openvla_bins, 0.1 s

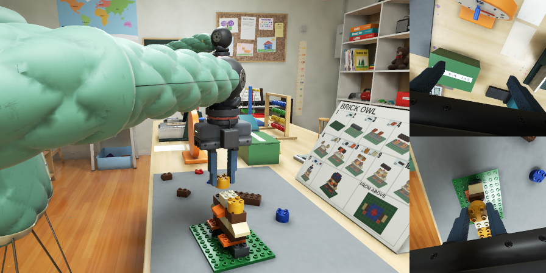R 38 89 594, 1 98 22, 94 -8 32, 30. L 71 -202 1188, 1 98 22, -26 -21 94, 110. Camera 358, -1 -98 -22

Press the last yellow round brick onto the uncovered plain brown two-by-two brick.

128 132 129 128 128 128 47 128 128 128 128 128 128 255
